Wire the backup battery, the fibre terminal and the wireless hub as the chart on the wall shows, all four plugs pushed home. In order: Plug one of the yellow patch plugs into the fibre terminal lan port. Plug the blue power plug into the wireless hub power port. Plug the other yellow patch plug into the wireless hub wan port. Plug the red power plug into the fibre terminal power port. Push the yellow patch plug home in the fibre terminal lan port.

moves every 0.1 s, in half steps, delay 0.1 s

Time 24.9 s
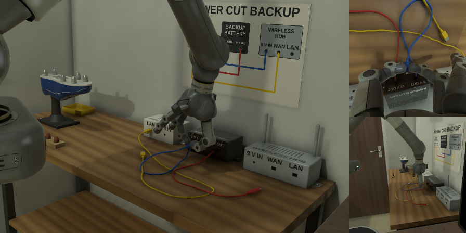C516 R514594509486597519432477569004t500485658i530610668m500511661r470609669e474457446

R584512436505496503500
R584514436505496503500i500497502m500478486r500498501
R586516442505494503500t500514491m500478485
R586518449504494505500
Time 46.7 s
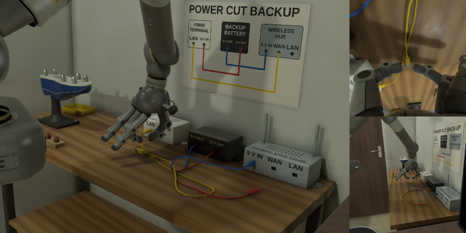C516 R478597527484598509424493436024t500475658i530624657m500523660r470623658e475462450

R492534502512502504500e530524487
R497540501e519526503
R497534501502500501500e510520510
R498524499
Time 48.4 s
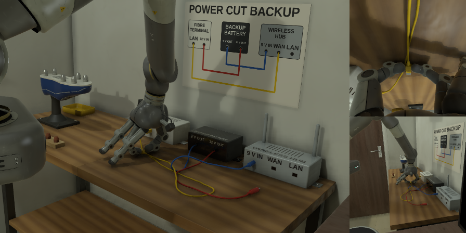C516 R476607527481597516423496437012t500482658i530624657m500517660r470623658e482468449

Rt500521485i500492506m500466475r500491507
Rt500521486i500492506r500491507
Ri500492506m500466475r500494504
Rt500522486i500492505r500498502
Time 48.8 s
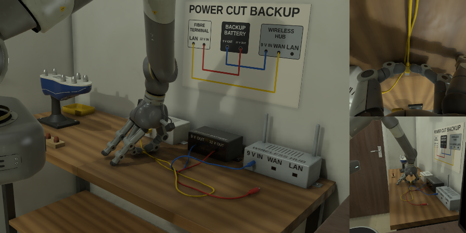C516 R476607527481597516423496437009t500483657i530617663m500514660r470611668e482468449

Ri500492505m500465474
R500498500t500522485i500492505r500501499
R499480497503506499500i500492505r500499501
R499456493503512499500t500523485i500492505r500496502
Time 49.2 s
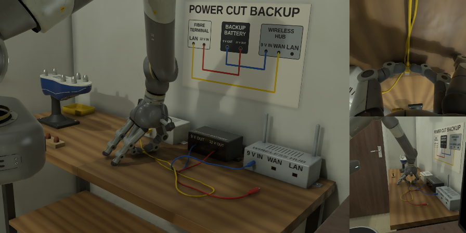C516 R476607527481597516423495437008t500483658i530614665m500514660r470608670e482468449

R509432480501518498500i500493504
R523422469501526498500i500494504r500498501
R545438458503532499500i500494503m500464473r500496502
R562458447503536499500i500494503
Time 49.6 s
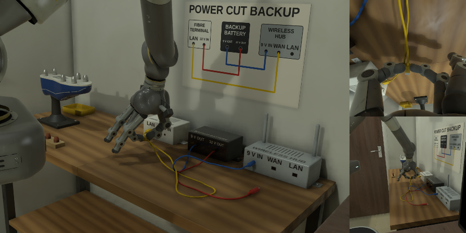C516 R479593524485597520414497449008t500482659i530604671m500514661r470604672e477457441

R579470433500538500500t500525482i500494503m500465471r500496502
R580478443501536498500t500524484m500464472r500496502
R582490449501536498500i500496502
R584496445501536498500
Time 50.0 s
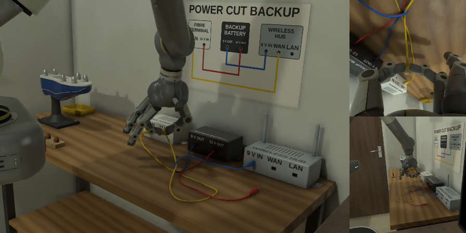C516 R495586512492597525403499474007t500483658i530597675m500513661r470600674e476449430

R586500442501536498500
R587504444501534498500e506498480
R586510446501534498500r500498500
R586516446499536497500
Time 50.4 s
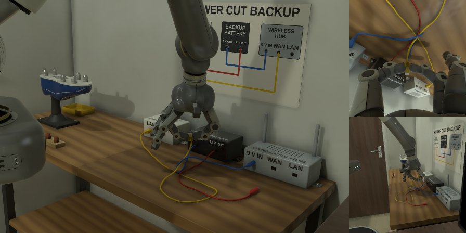C516 R514586500500596527400499502007t500483658i530595676m500513661r470598675e477448423

R587520444500536496500r500498501
R583524447500536496500
R581530446499536497500
R581532450499536497500
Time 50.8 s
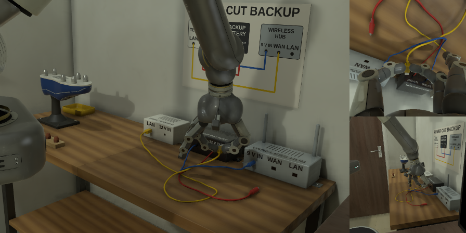C516 R533591488509596526404501529007t500483658i530595676m500514661r470596676e481451421

R578536456500536496500
R576536464500534496500
R565532480499530497500
R548526496499524497500
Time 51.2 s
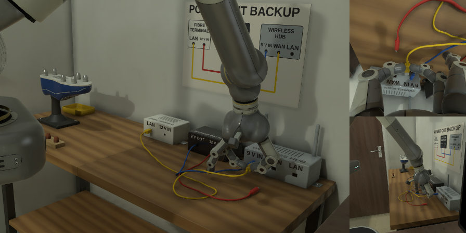C516 R551598478517596522416502554007t500483658i530595676m500514661r470595676e487458423

R526514503499512497500
R508504502499504497500
hold
hold
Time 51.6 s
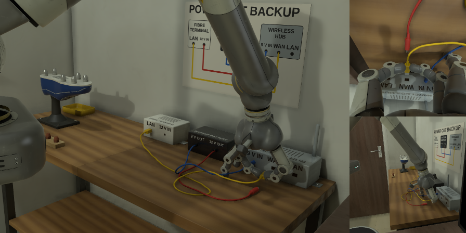C516 R558602477520596520423503564007t500483658i530597675m500514661r470595676e489462426

Ri500508496r500508496
Ri500520488r500521488
Ri500520487r500521487
Ri500520486r500518487
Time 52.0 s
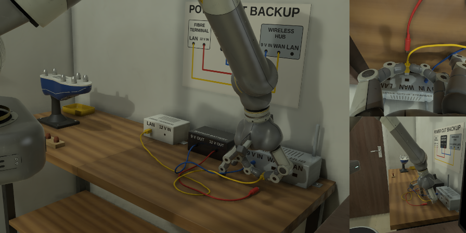C516 R558602477521596520423503564007t500483658i530609668m500514661r470610669e489462427

Ri500515489r500509492
Ri500509493r500507493
Ri500502498r500507493
hold
hold
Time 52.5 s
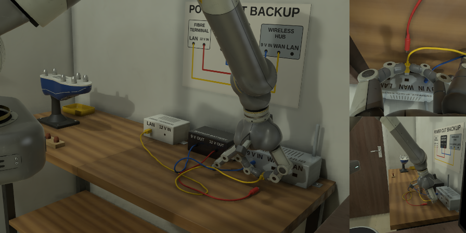C516 R558602477521596519423504564007t500483658i530626655m500514661r470619662e489462427

R506496510502500505500
R513494518502500510500
R517496518500500509500
R513498518501502507500
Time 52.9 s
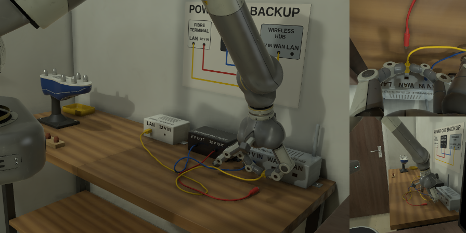C516 R560601480517597520423500564007t500483658i530626656m500514661r470620661e491464426

R509498516
R511498513
R509498509
R507500508
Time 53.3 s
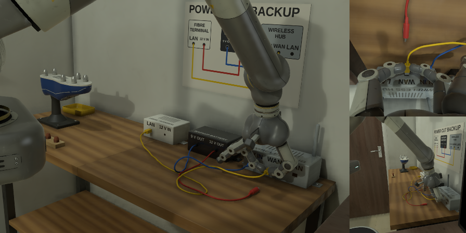C516 R562601483514597520424498565007t500483658i530626656m500514661r470620661e492467428

R507500508
R508500506
R506498506r500507493
Rr500507493
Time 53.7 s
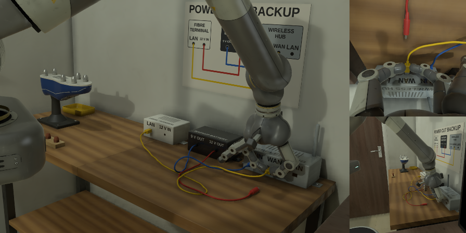C516 R563601484514597520423498564007t500483658i530626656m500514661r470621660e493468428

Rr500507493
Rr500507493
Rr500507493
R505498507r500507493
R507498508
R510498512
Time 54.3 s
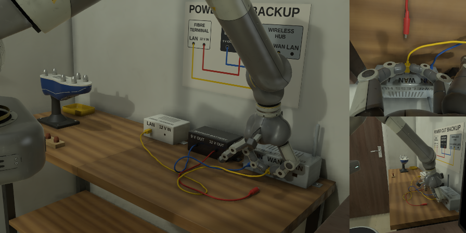C516 R563601484514597520424498564007t500483658i530626656m500514661r470625657e493468429

R512498516
R516498517
R516500517
R511498513
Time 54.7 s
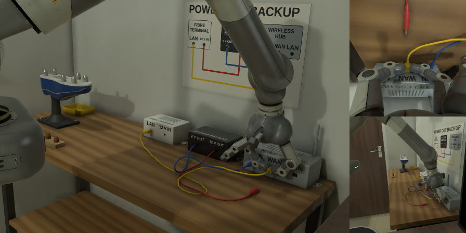C516 R565601486514597520424498565007t500483658i530626656m500514661r470627654e494470430

hold
hold
R507498508
R503498504e494496506
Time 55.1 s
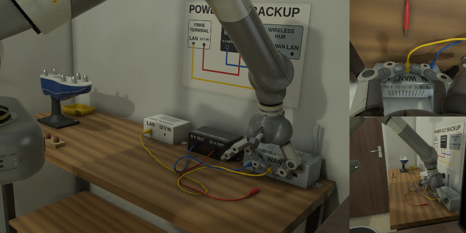C516 R565601486514597520424498565007t500483658i530626656m500514661r470628654e494470430

R498498499
R496498498
R496498498
hold
hold
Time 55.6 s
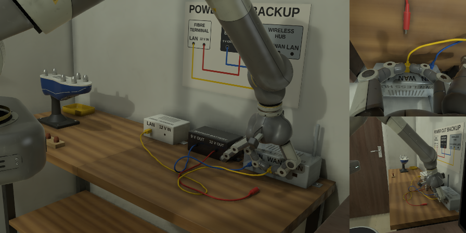C516 R565601486515597520424498565007t500483658i530626656m500514661r470628654e493469430

Rt500513493m500479488r500500501
Rt500500499m500499500r500501500
Rt500498500m500501500
Rt500498499m500502499
Rt500497499m500503499
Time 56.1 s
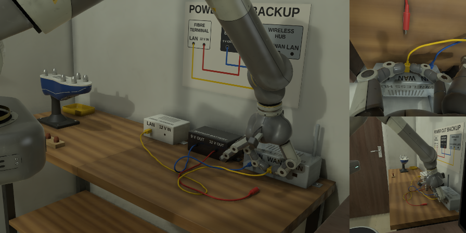C516 R564601486515597520424498565011t500481659i530626656m500515662r470628653e493469430

Rt500493499m500508499r500499501
Rt500492500i500499501m500508499r500498502
Rt500496500m500505499
Rt500499500m500501499
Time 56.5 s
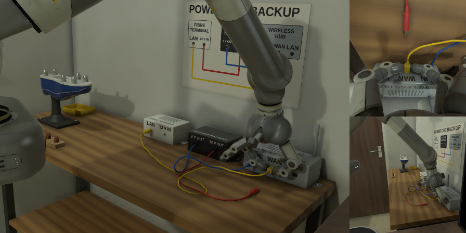C516 R564601486514597520424498565023t500475658i530626656m500522661r470627655e493469430

Rt500501500r500499501
Rr500499501
Rt500501500
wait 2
R493478492499500502500
R487458482497500505500
R475450466494500508500
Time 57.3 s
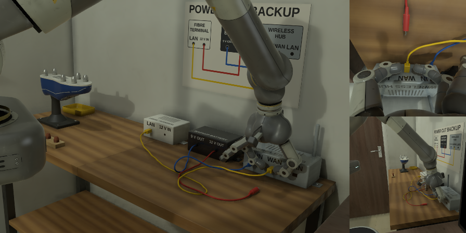C516 R564599485514597520424498565025t500475658i530625656m500523660r470625657e492467429

R464460453490502515500
R458476443486502517500
R455492440485502519500
R463508451485502519500
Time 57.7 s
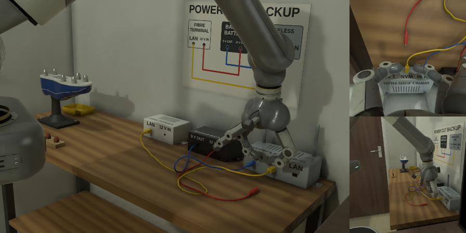C516 R556591475505599513424496565025t500475658i530625656m500523660r470625657e488459426

R471518464489500517500
R486514483
R494506494
R498500499497500501500
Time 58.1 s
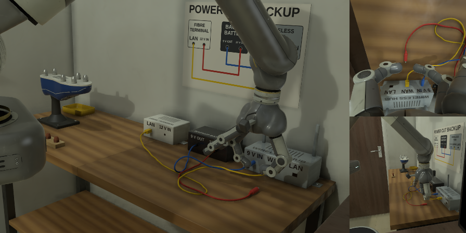C516 R550593467495600506425493566025t500475658i530625656m500523660r470625657e488460425

hold
hold
R500526500
R500552500t500502499i500498502m500496498r500499501
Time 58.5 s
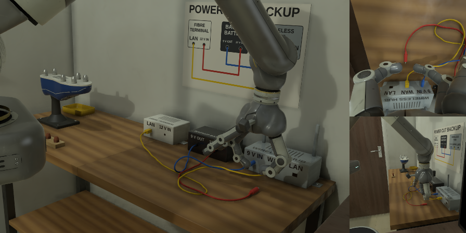C516 R550593467495600505425493566025t500475658i530625656m500523660r470625657e488460425

R502558501t500502500i500500501m500498500
R503546499500500500500t500503499i500498502m500495498r500498501
R499534497t500499500i500500499m500501500r500500499
R500524500t500500501m500501501r500501499
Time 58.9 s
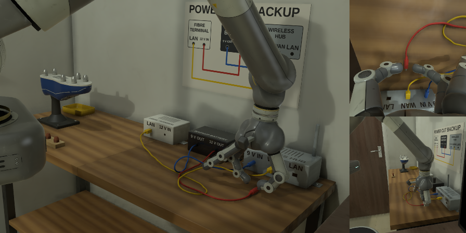C516 R550603467494600505425493566021t500476657i530625657m500521659r470624657e493467427

Rt500500501i500505496
R500502500i500505496
hold
Ri500502498
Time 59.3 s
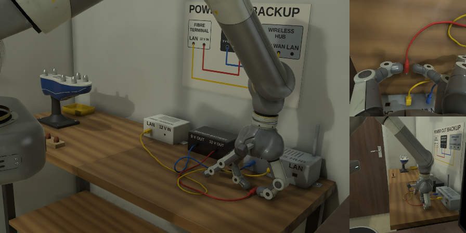C516 R550607467495600505425493566021t500477658i530623659m500521660r470625657e494469428

Rt500505500m500496500
Rm500495500
Rt500505500m500495500
Rt500504500m500495500
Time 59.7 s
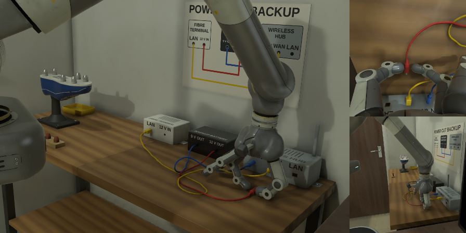C516 R550607467495600505425493566015t500480658i530625657m500518660r470625657e494469427

Rt500503500m500495500
Rt500503500m500495500
Rt500504500m500495500
Rt500503498i500499501m500495497r500499501
